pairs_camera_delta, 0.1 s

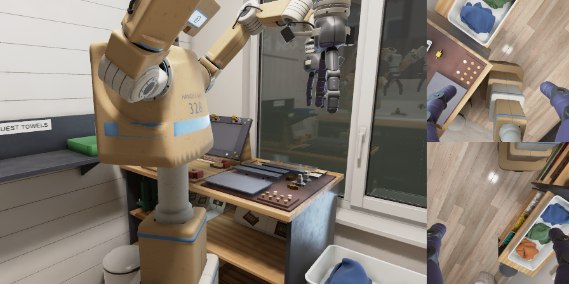R 210 -75 531, 0 98 19, 21 -19 96, 126, tips 0 -74 146, 0 74 147. L 325 -128 902, 5 99 16, -3 16 -99, 107, tips 0 62 146, 0 -61 147. Base. Camera 1310, 0 -98 -19

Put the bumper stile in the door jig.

R: position x=+0 y=+0 z=+0 rotation rx=-0.1 ry=+0.0 rz=+0.0 | L: position x=+47 y=+17 z=+41 rotation rx=-2.1 ry=-11.9 rz=-4.3 grip=-16 thumb thumb_x=+0 thumb_y=-6 thumb_z=+0 index index_x=+0 index_y=+11 index_z=+0 | base forward=+0 left=+0 turn_left=+0.0
